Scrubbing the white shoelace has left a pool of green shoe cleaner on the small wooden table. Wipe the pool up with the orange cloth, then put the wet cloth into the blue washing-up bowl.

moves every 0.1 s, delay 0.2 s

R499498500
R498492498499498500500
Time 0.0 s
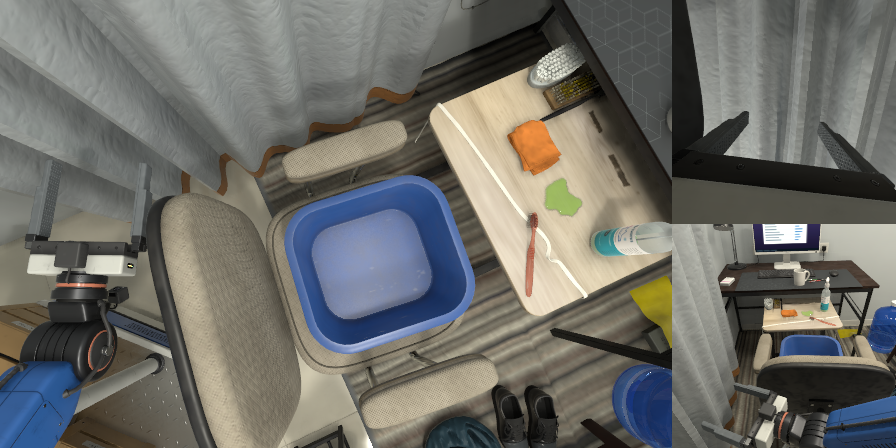C582 R409636293498507600400492499128

R495482494499496500500
R493469489497493498500
R493459484496490495500
R499455481495490490500
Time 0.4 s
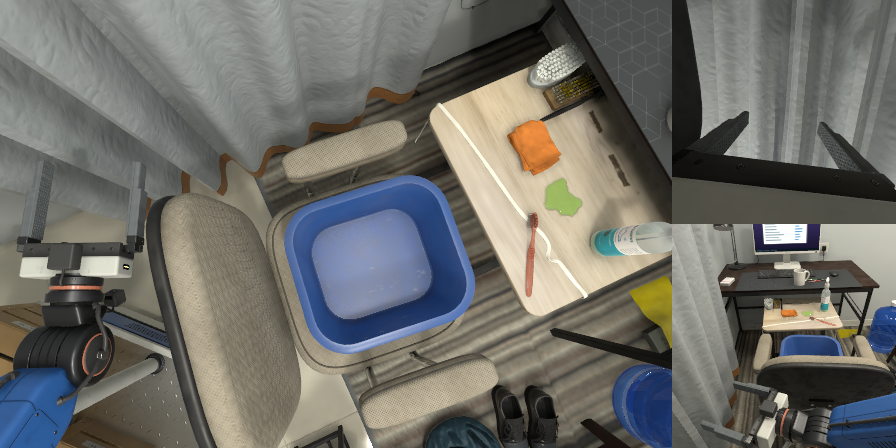C582 R407632291494508600400492495128

R505457481495492486500
R511463483495495483500
R515469486497496481500
R517474490498497481500
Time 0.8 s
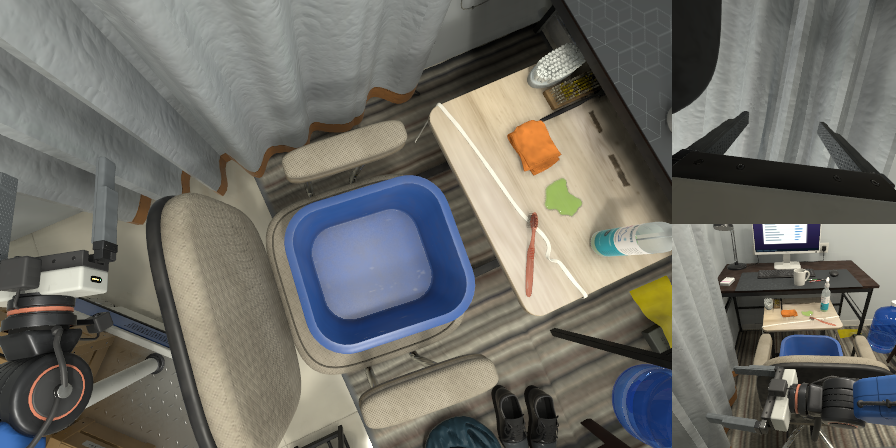C582 R408614284484516597402507482128

R519477493498498481500
R519480495499499481500
R520482496500499481500
R520484497500499481500
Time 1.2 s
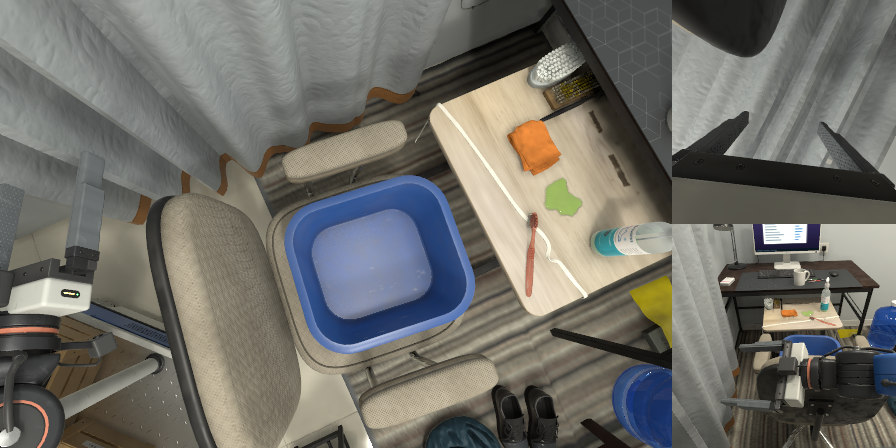C582 R416604280485523596408533478128

R521484499499499481500
R521485501499499481500
R520487502500498481500
R520488502500498481500
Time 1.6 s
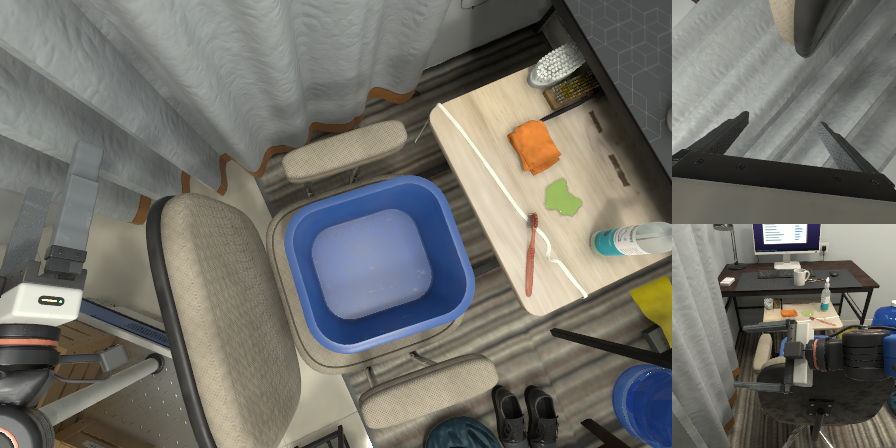C582 R425598279491527596422557476128

R521489503500498482500
R520490504499498482500
R520492505499498481500
R521492505499498481500
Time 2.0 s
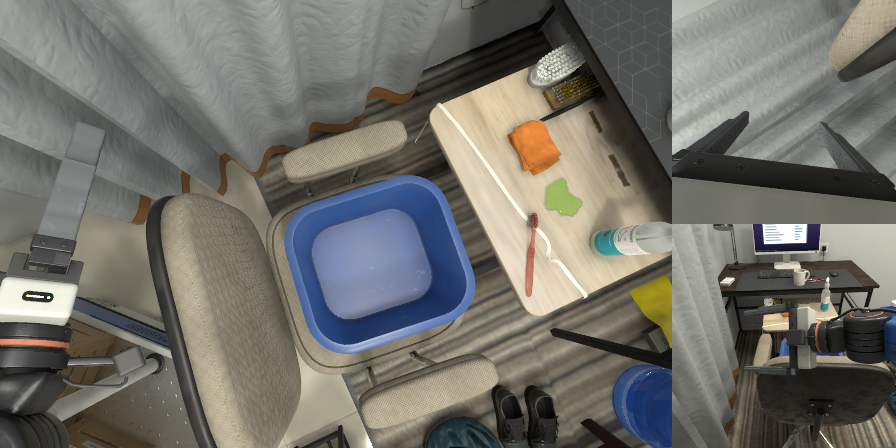C582 R434594280495529596441576474128

R521494506499498481500
R521494506499497481500
R521496507498497482500
R521497508498497482500
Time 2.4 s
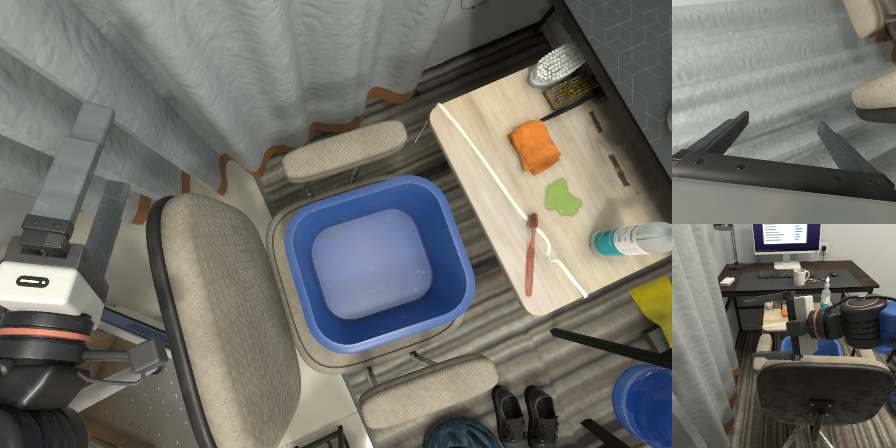C582 R443591283500531595466589471128

R521499508497496482500
R522501508497496482500
R523501508497496482500
R524503509496496482500
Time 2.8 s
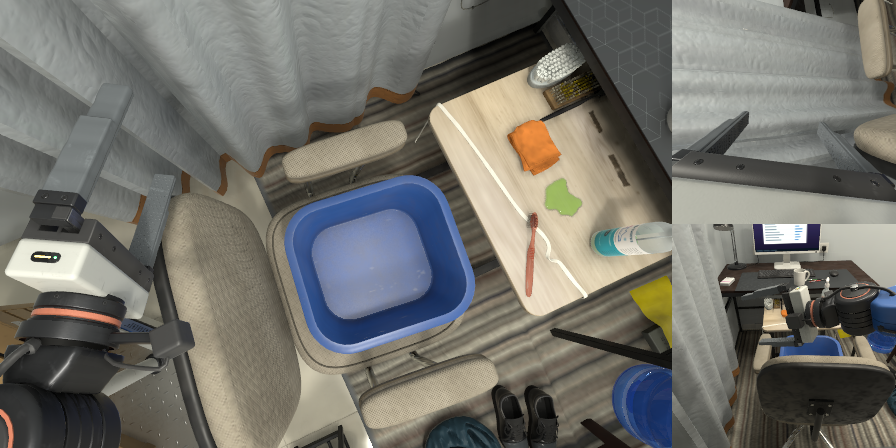C582 R453591286502534594492594467128

R524505509496496482500
R524507509496495482500
R526508509495495482500
R528509509495495483500
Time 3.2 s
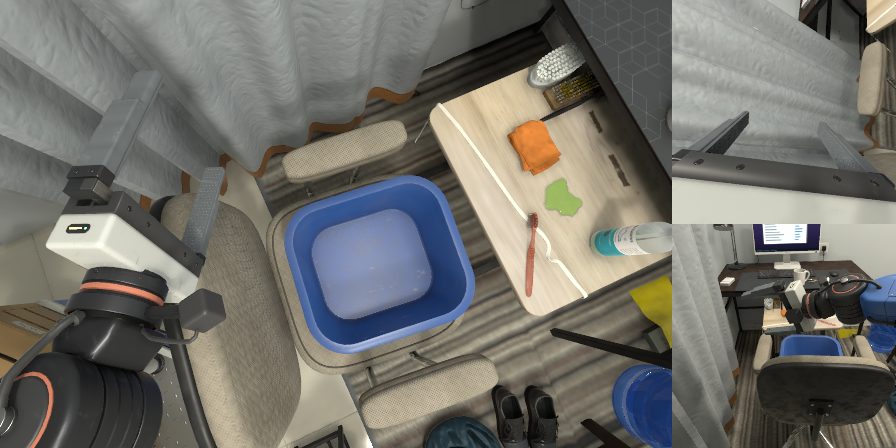C582 R463593290506537593520591462128

R529511510494495483500
R531513509494495483500
R532514509494494483500
R534516508493494484500
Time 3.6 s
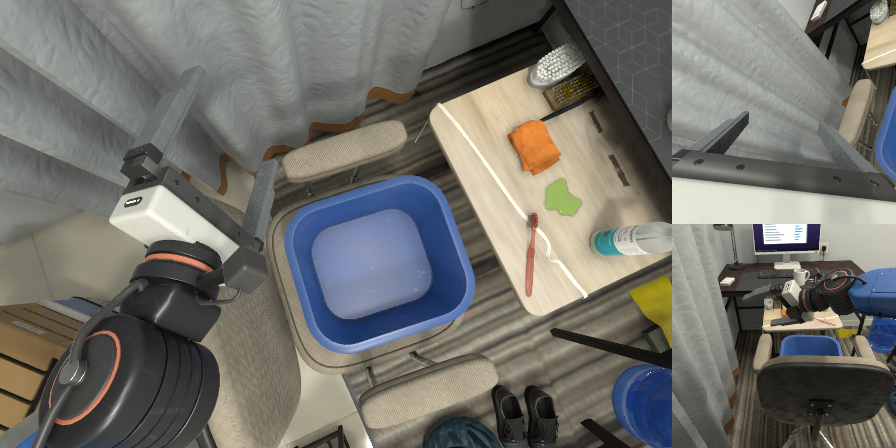C582 R475598294509543590545579458128

R535519509493494484500
R539520508493494484500
R541522507492493484500
R544524507491493485500
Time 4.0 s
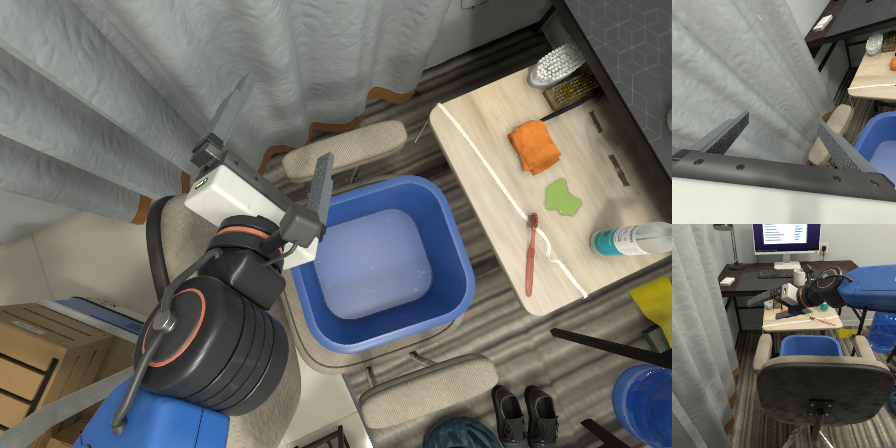C582 R490606298511549586566561457128

R546526507491493486500
R549527505492494487500
R548526503493494488500
R548526502493494489500
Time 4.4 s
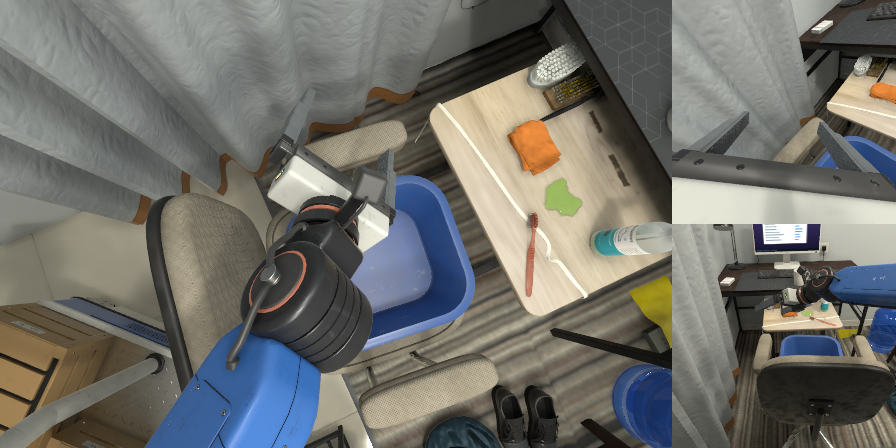C582 R510618302514557581582540458128

R549526502493495490500
R549526501494496491500
R550524500495496492500
R549523499495496493500
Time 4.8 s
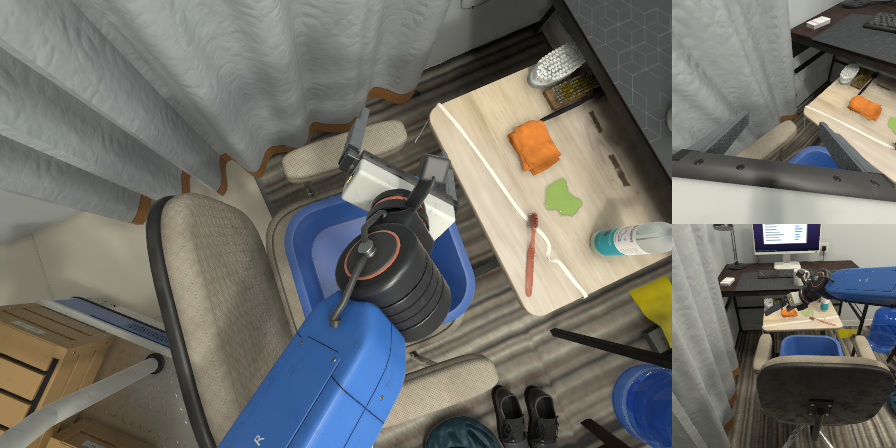C582 R531630304516563576590522463128

R550523499496497494500
R550522498497497494500
R551522498498498495500
R551520497499498496500
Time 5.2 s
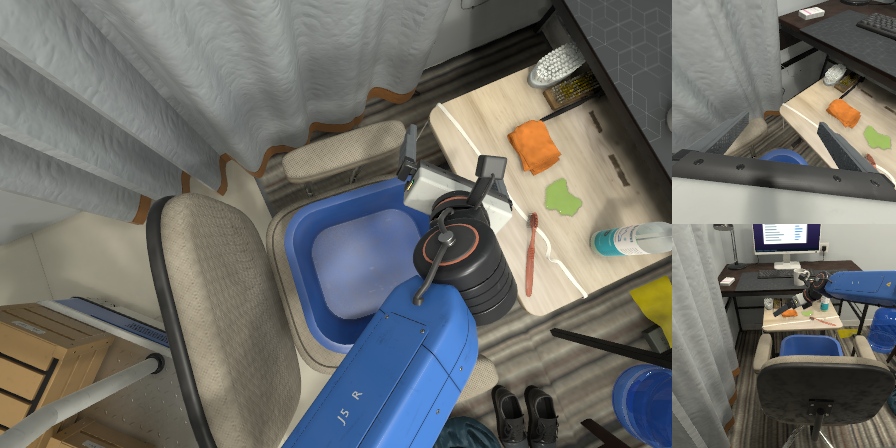C582 R550639304518566573593512467128

R551519497499498496500
R553517496500499496500
R552516497501500496500
R551513496502500496500
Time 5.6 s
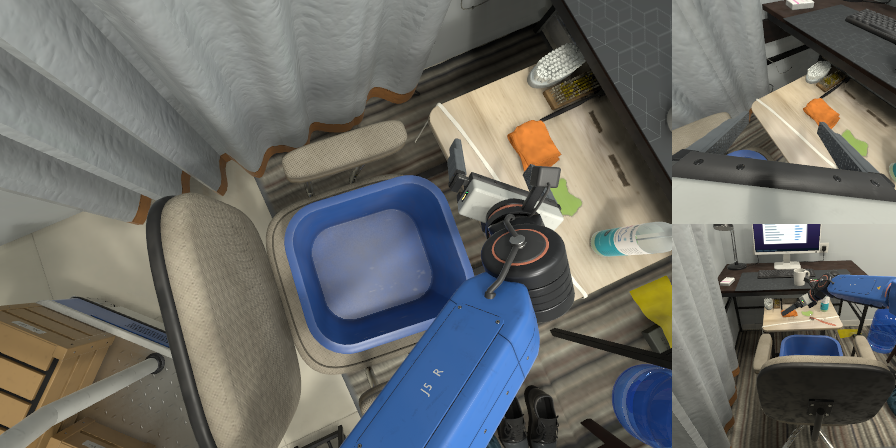C582 R575650303519567572595505470128

R547510496502500496500
R538507496502500497500
R526504498502500498500
R514501499
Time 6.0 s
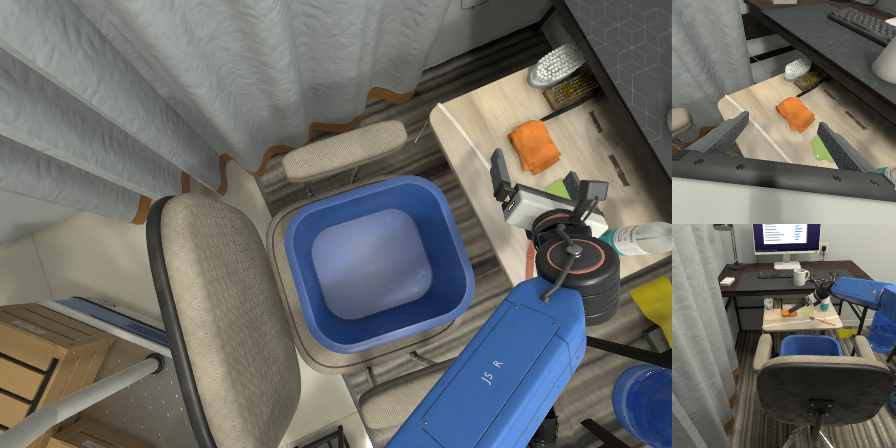C582 R596656302522565573596501471128

R506499499
R501497499
hold
hold
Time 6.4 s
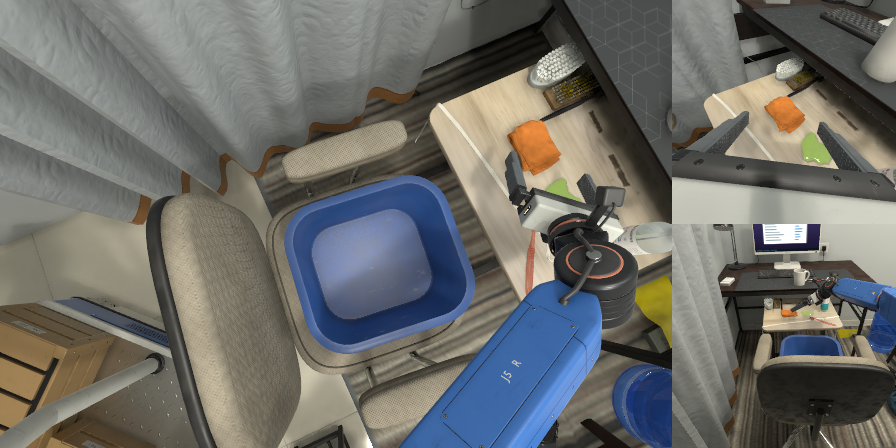C582 R602658302522563574596500471128

hold
hold
R498495499
hold
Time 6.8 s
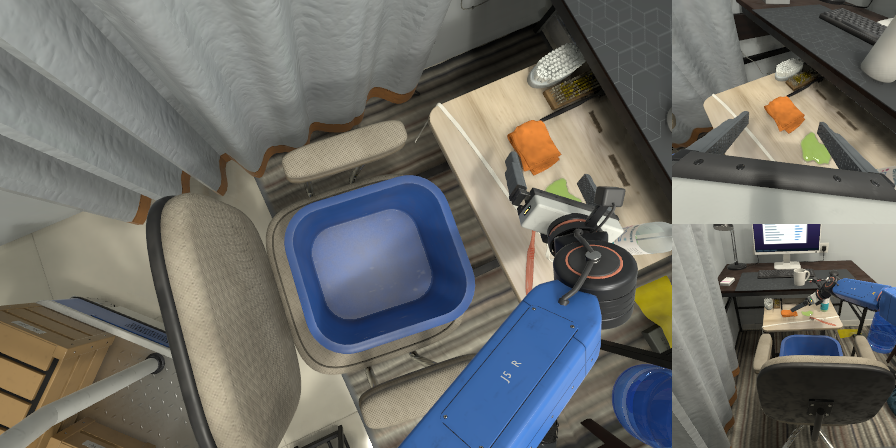C582 R601658302522563574596500471128

R498495500
hold
hold
R500499500500500500460
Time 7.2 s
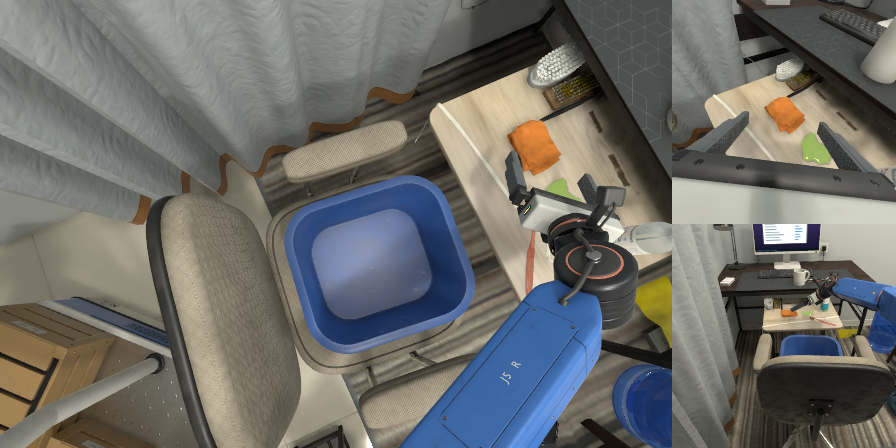C582 R601657302522563574596500471128

R502503507501501500460
R505509516501501499460
R509515526501501499500
R511520532501502499460
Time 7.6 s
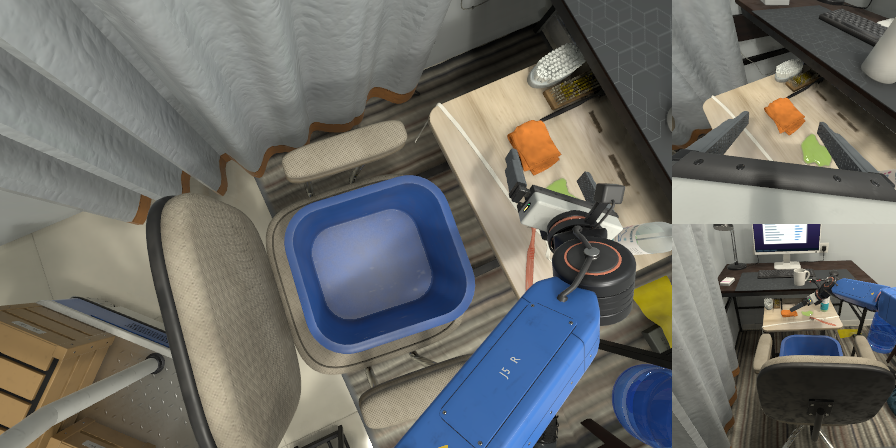C582 R602658303523563574596500471128

R511523532501502500460
R510523528501502500473
R508521519501501499500
R503518512
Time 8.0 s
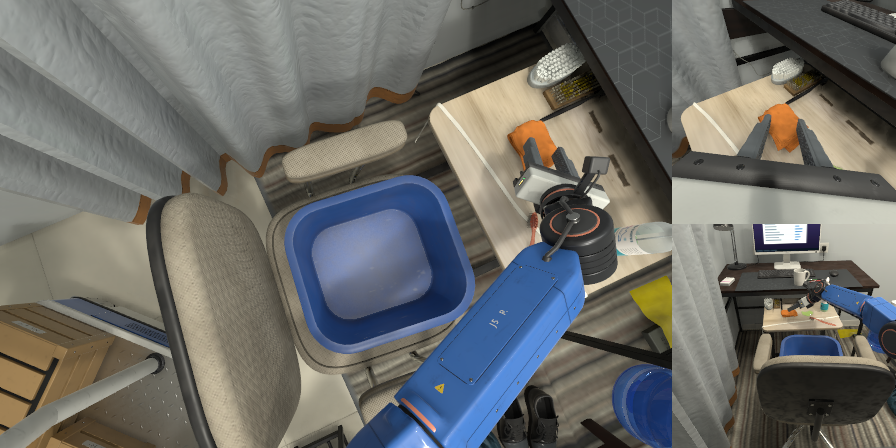C582 R607668317525563574595500468046

R501514506
R500511503
R500506501
hold
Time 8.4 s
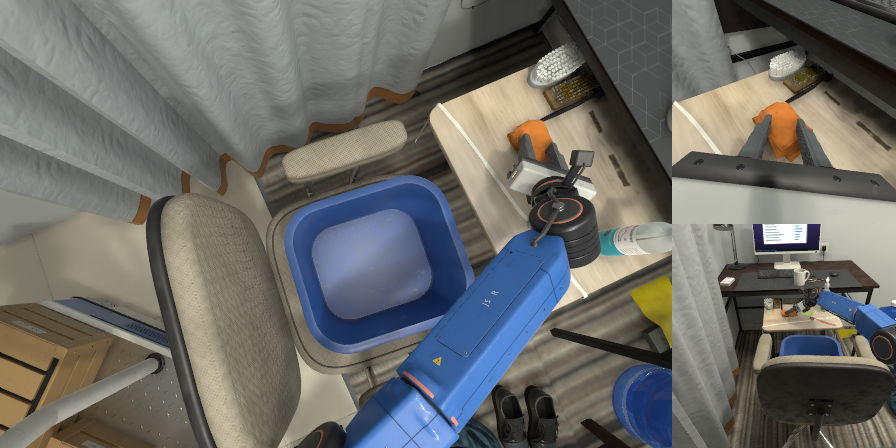C582 R608676321526562574595500468046

R499505501
hold
R499504501499500500494
R499502500
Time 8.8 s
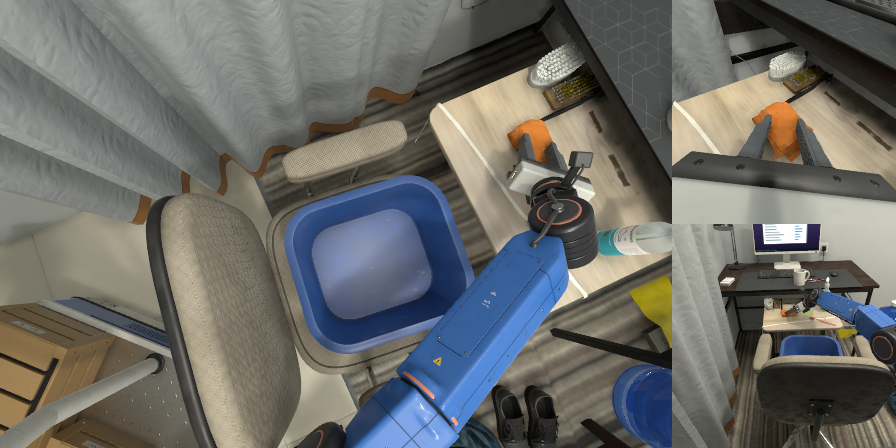C582 R608676321526561575595500468046

R499501500
R499500499
R498500499500500500494
hold
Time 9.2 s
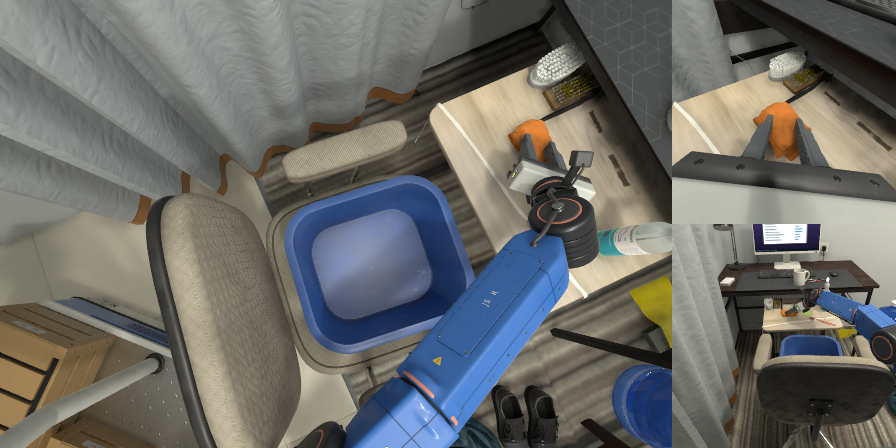C582 R608676322526561575595500468040

R499500498499500500494
hold
R498499498499500500494
R498499498
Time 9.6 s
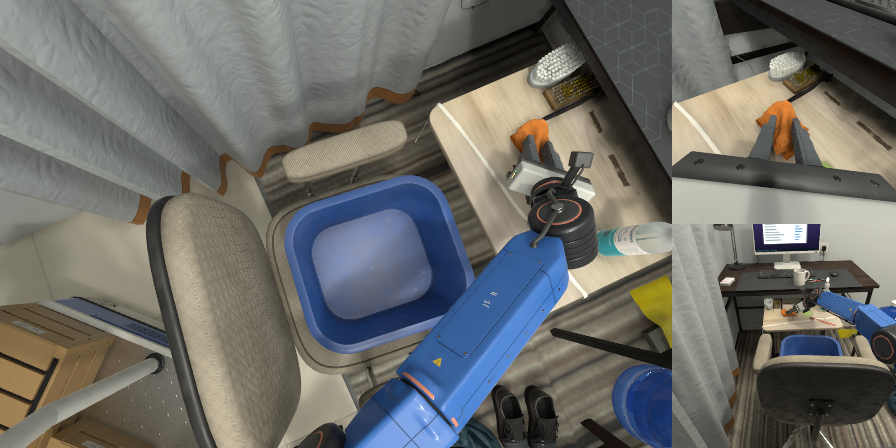C582 R608676321526561575595500468029

R499498498500500500494
R500489496500501500500
R502479494499502500494
R507469486499505500500
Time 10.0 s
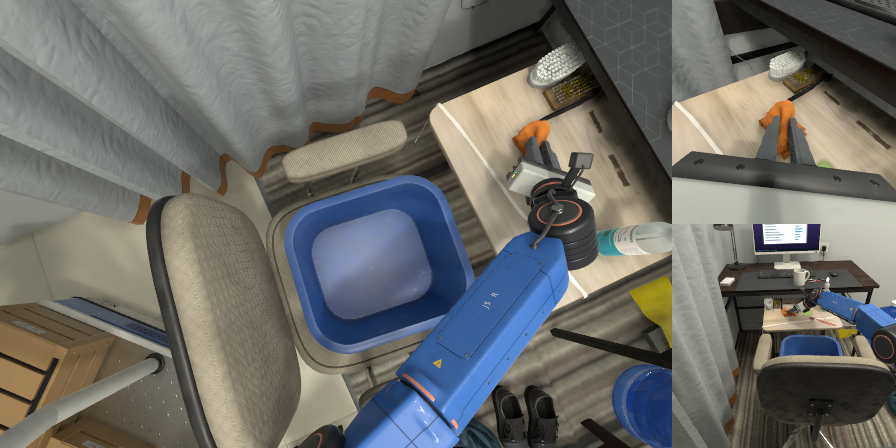C582 R608676321526561575595500467017

R514468477500508500496
R520475467500512500500
R524489461500515500500
R524501462500514499500
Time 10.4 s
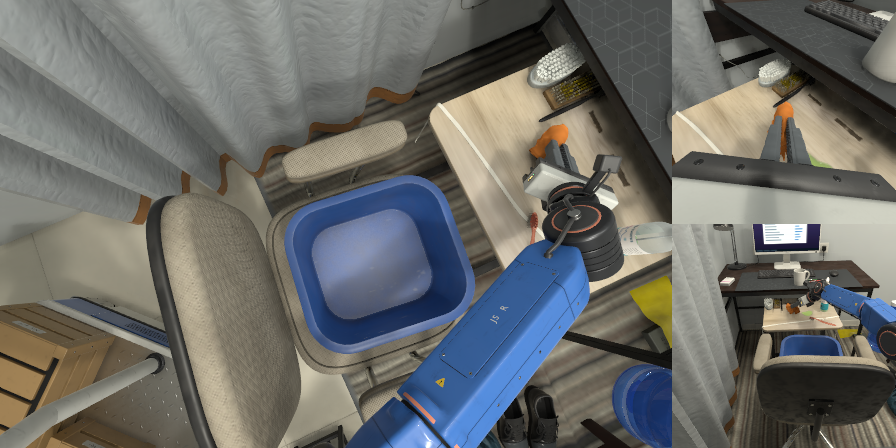C582 R613665314532561572591500459010

R520511467500512499497
R513519477499508500500
R508522485499505500500
R504521492
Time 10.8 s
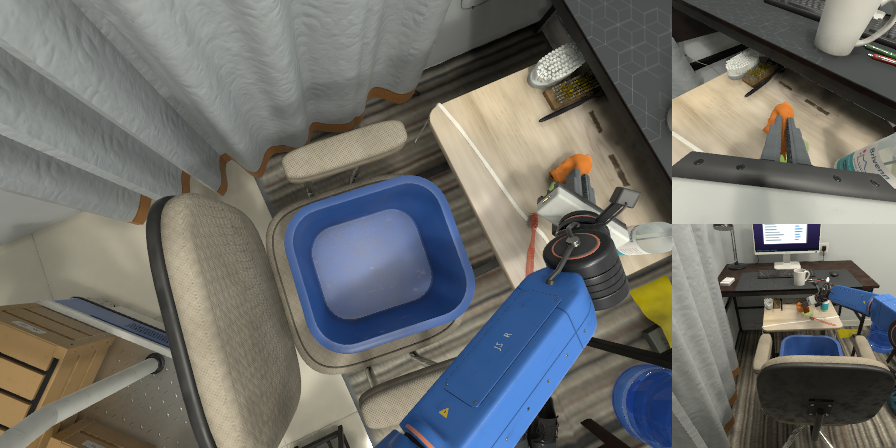C582 R622666301544561566583500444009

R501515496
R499507499
R499503499500500500500
hold
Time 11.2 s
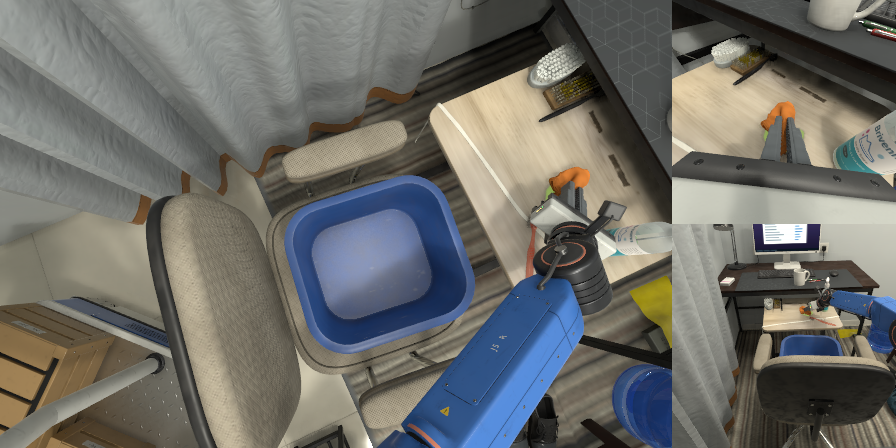C582 R624675297547561564581500441009

hold
hold
R497503499
R491503493
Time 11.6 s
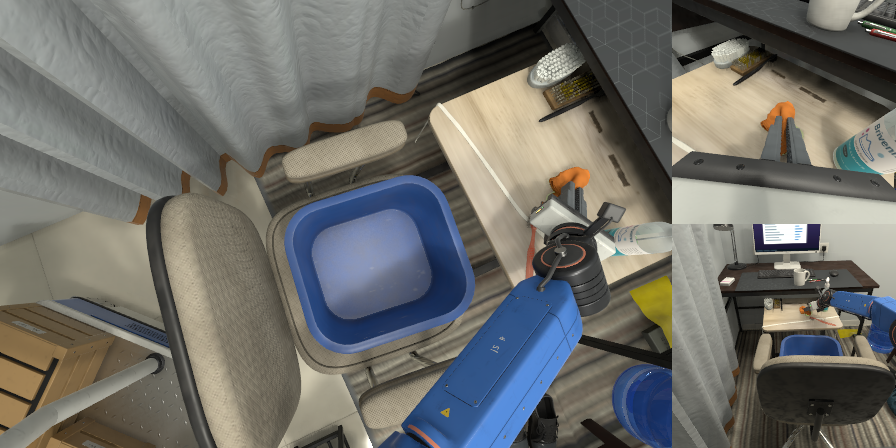C582 R624675296547561564581500441009

R485503486
R488503478499501501500
R497503475499502501500
R510503484
